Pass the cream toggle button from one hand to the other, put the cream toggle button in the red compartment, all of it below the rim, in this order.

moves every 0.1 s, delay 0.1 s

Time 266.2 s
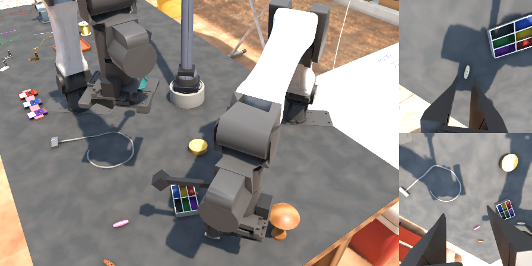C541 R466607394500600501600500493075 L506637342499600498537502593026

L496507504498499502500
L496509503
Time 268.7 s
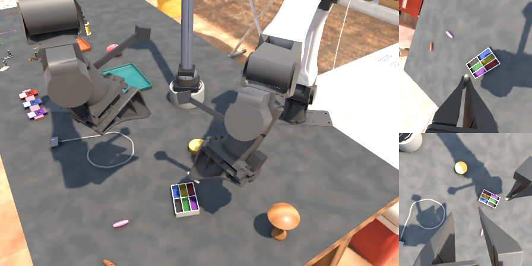C541 R475601381545588519568481429046 L494618363445579473555559558008

R516511483521526486500 L479482541476524521500
R513509490518524486500 L481486539477523519500
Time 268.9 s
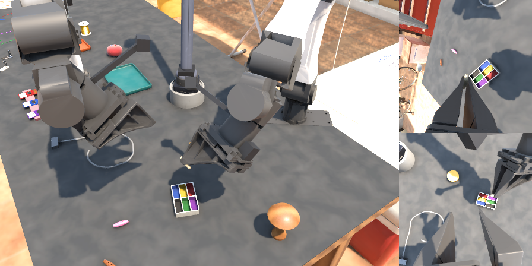C541 R478602378554581521554485418046 L490615370432567471554573542008

R511506494515520487500 L484490532479519516500
R509503497512515489500 L488493526483516513500
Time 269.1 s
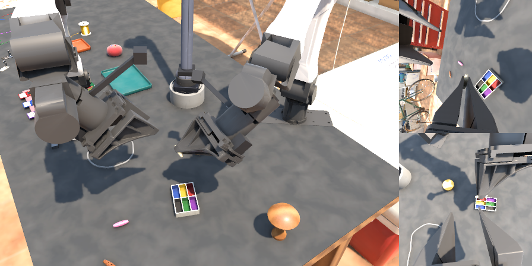C541 R480605376563575521543490410046 L487613375422556471550582526008

R506499499508511491500 L491494520487512510500
R504497500505507494500 L494496515490509507500
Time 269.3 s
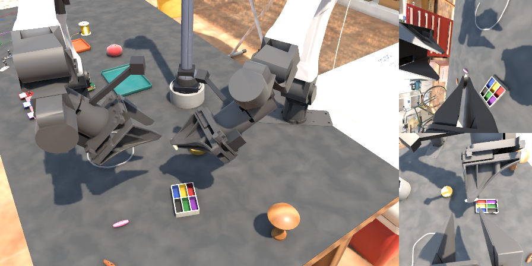C541 R481606376568570521536494407046 L485613378417549473547587516008

R502496501503505496500 L496497511
R501496501501503497500
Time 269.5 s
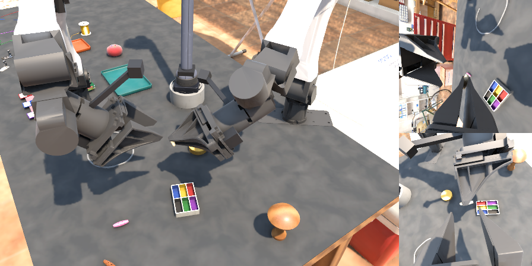C541 R482606376570569521533495406046 L485612380415546473545589511008

hold
hold
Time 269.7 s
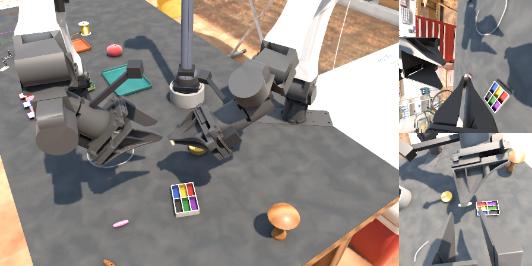C541 R482605376570568521532495405046 L485612380415546473545589511008

hold
R502501502500500499500
R506506504499500500500
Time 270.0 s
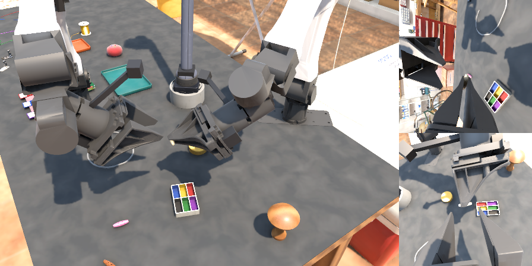C541 R482606376570568521532495405046 L485612380415546473545589511008

R508510505
R509511507
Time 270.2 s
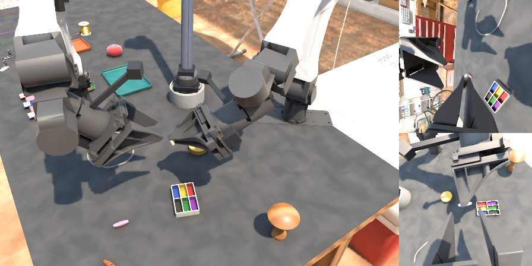C541 R483607376570568521532495405046 L485612380415546473545589511008

R510512507
R511512506
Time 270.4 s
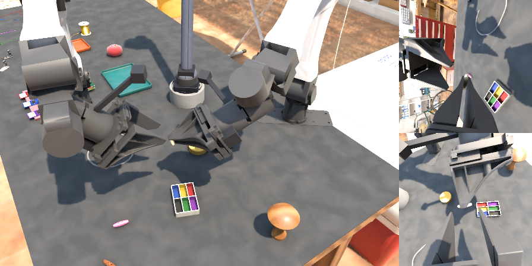C541 R484609377570568521532495405046 L485612380415546473545589511008

R511514505500500501500
R510515504501500501500
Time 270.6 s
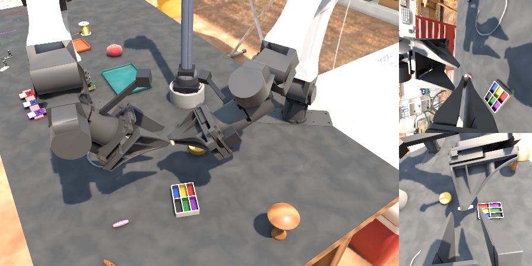C541 R486612378570568521532495405046 L485612380415546473545589511008

R507514503
R505512502
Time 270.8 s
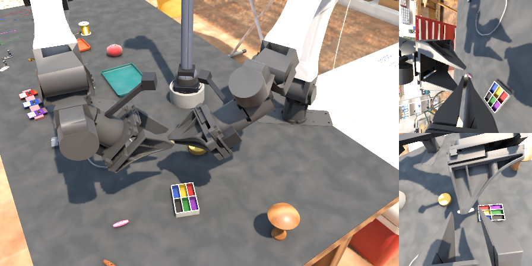C541 R488613379570568521532495405046 L485612380415546474545589511008

hold
R501509502502501502500
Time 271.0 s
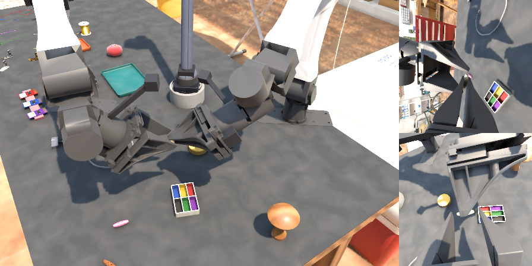C541 R489614379571568520532495405046 L485612380415546474545589511008

hold
hold
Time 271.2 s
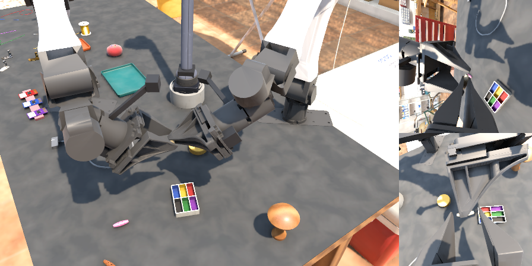C541 R489614379571568520532495405046 L485612380415546474545589511008

R501506501501500501480
hold
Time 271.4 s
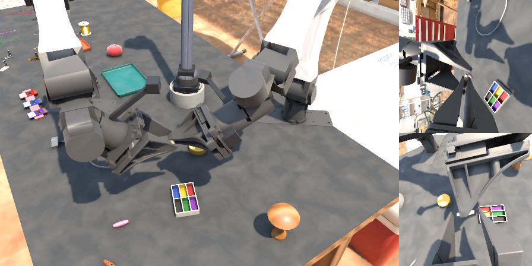C541 R489614379570568521532496405046 L485612380415546474545589511008

hold
hold
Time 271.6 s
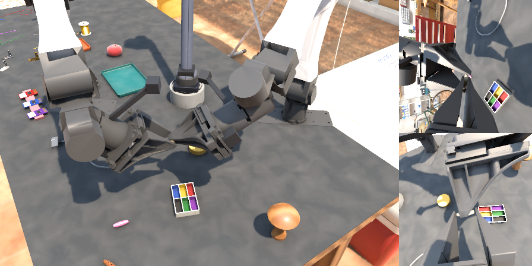C541 R489614379571568520532496405029 L485612380415546474545589511008

R500506501501500502495
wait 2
L499497504498502501519
hold
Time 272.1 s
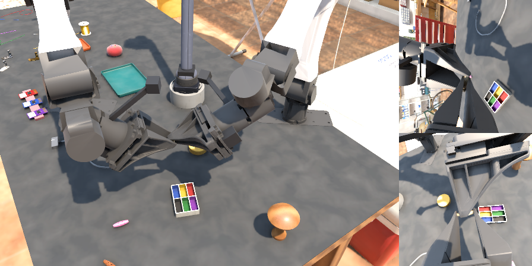C541 R489614379570568520532496405029 L485612380415546474545589511008

hold
hold
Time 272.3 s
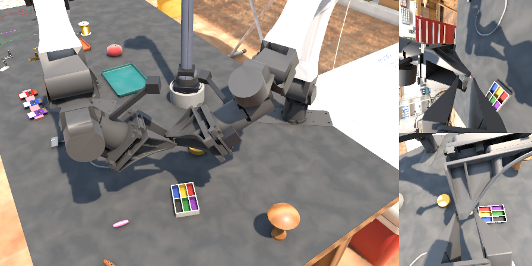C541 R489614379570568520532496405029 L484612380415546474545589510027

L501498503
L507498504500501501500
R500505501500499502500 L515497504501501500500
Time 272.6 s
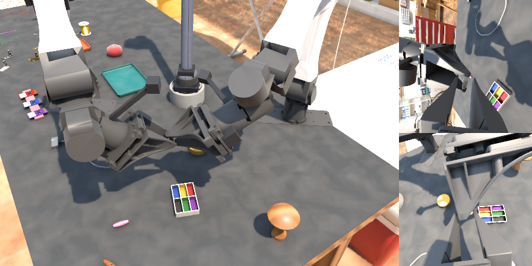C541 R489614379570568520532496405029 L485612380415546474545589510027

R500504500497496502500 L525493502500500498500
R500502499493491502500 L535489499498500494500
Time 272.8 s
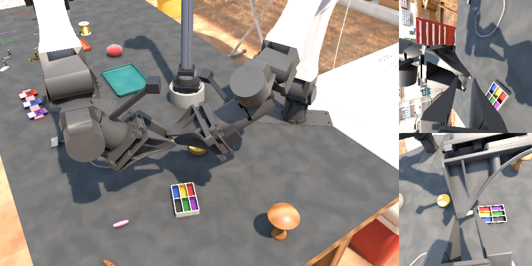C541 R489615379570568520532495405029 L487612380415546474545589510027

R500500497487484502500 L547491498497501487500
R500499495481478502500 L555492498497502481500
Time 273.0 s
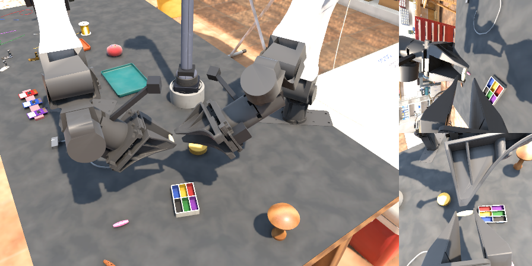C541 R489615379568570522537492408029 L493611380417550474549587510027

R501500495475470503500 L558492498499504482500
R502502495472465503500 L559492499501506485500
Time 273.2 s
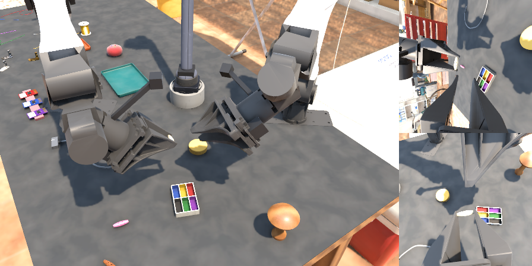C541 R488614378565573522549481415029 L503611380424559474559580509027

R503504495471460504500 L560493498503506491500
R504506494471458504500 L560495496503505495500
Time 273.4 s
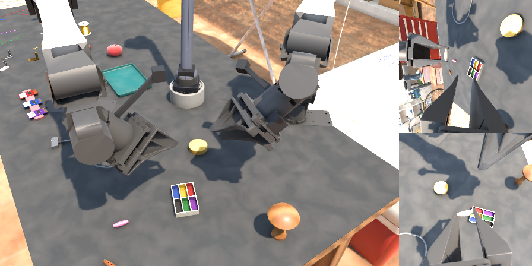C541 R489614378559577522566469432029 L513610380429566477566574508027

R505508494472457504500 L555497494503504498500
R506509494474456504500 L549498494503503500500
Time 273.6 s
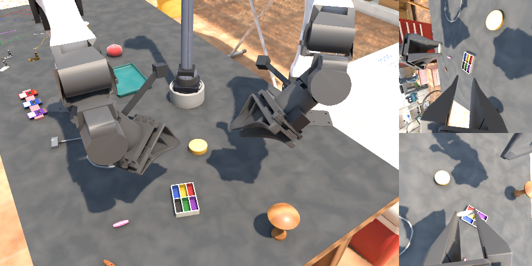C541 R490615377552582522581460456029 L524610379430569481569572507027

R507511493475455504500 L539497494502502502500
R508512493476455504500 L530497496
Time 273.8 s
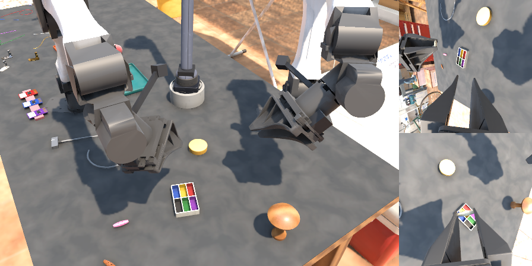C541 R491616376545587521589457484029 L532610378430570483569572507027

R509514493476454503500 L521497497501501503500
R510515493477453503500 L514497497
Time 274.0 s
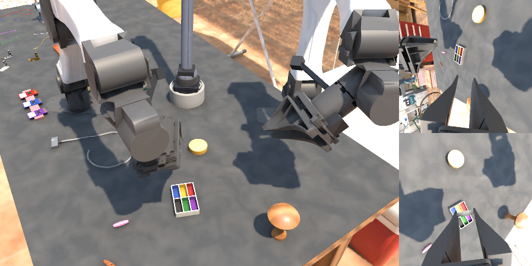C541 R492618374539590519590458514029 L537610378429569484569572507027

R511516492477453503500 L508497497
R512518491476453502500
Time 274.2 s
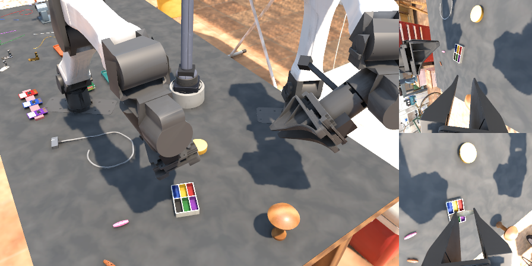C541 R494620373533593516582463543029 L539610378429568485568573507027

R512519491477453503500
R511521491479453505500
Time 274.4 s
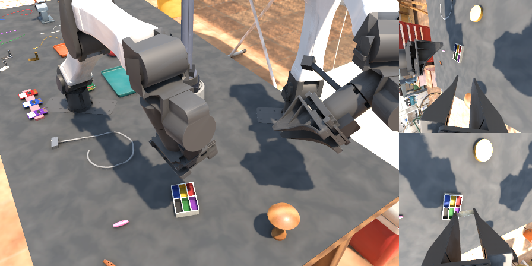C541 R496622372529595511567472569029 L539609378429568485568573507027

R510523492482452508500
R508523493484453510500
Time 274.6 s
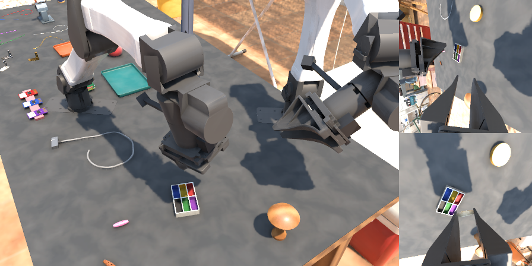C541 R497625371523597507546483587029 L539609378429568485568573507027

R506521495488456510500
R504519497492460511500
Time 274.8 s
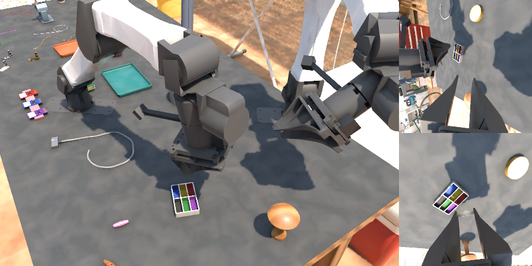C541 R498629370516599503521493598029 L539609378429568485568573507027

R501520499495467510500
R499519500497475509500
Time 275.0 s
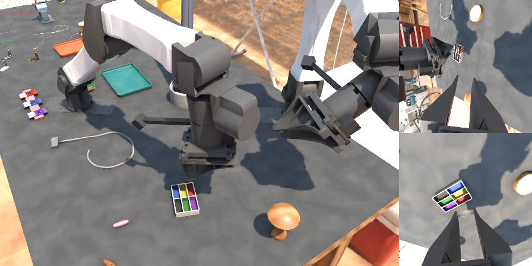C541 R499631369510600501499499600029 L539609378429568485568573507027

R499512501497482506500
R500504501498488504500
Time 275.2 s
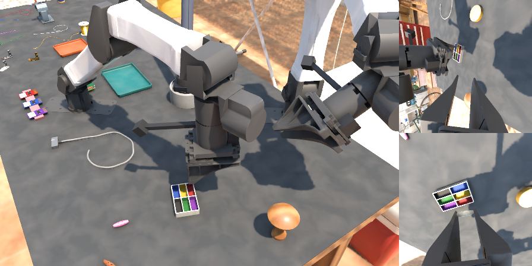C541 R499633369506600500485501599029 L539609378429568485568573507027

R500500501498493502500
hold
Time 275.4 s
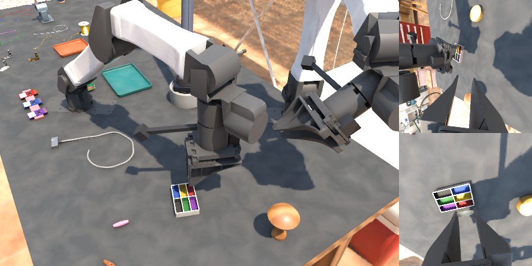C541 R499634369504600499479501598029 L539609378429568485568573507027

R500498500499498500500
hold
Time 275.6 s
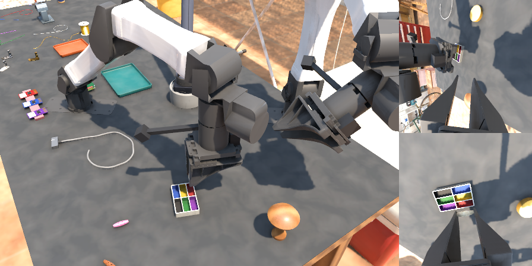C541 R498634369503600500478501597029 L539609378429568485568573507027

R501497500
R500501499499499499500
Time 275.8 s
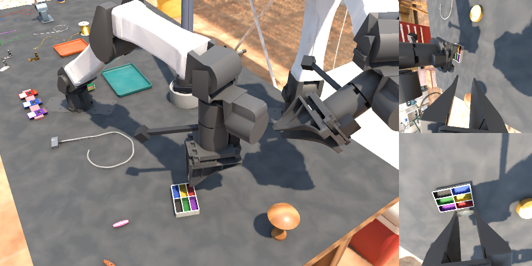C541 R499634369503600500477501597029 L539609378429568485568573507027

R499507498500500499500
R499515499501500500500
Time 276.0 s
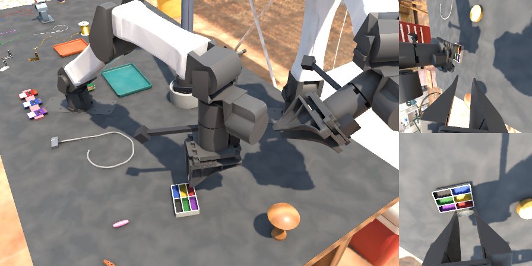C541 R498635369503600500477501597029 L539609378429568485568573507027

R499521499502499501500
R498521499
